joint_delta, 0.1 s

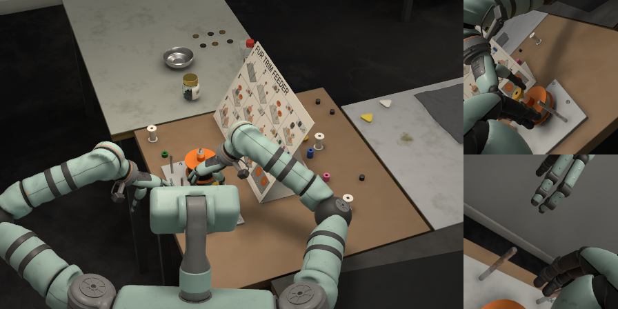R joints 104 42 -45 86 128 -97 6, 595 7 95, 0 1 -100, 1 100 1, 52, tips 13 5 104, 18 69 106, 3 69 105. L joints 106 86 -50 124 131 -78 27, 500 140 132, 0 0 -100, -45 89 0, 81, tips 13 11 103, 18 -89 104, 4 -89 106. Torso joints 43. Base. Camera -699 -111 1428, 73 3 -68, 4 -100 0

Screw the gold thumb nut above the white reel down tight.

R507482497480503495487483t500508500i500500500m500500500 L499500500499500500499500t500500500i500501500m500500500 B500500500
